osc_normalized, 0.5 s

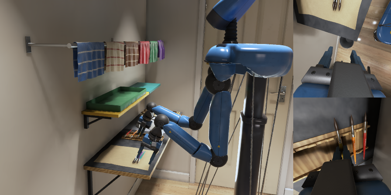R 587 -290 795, 37 -2 -93, 93 -4 37, 11. L 417 230 863, 37 0 -93, -93 0 -37, 59. Base. Camera 106 1441 1468, 24 -95 -22, -97 -25 2

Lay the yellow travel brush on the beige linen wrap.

[-0.102, 0.168, 0.075, 0.011, -0.063, 0.012, 0.85, 0.000, 0.000, 0.000, 0.000, 0.000, 0.000, -0.26, 0.000, 0.000, 0.000]
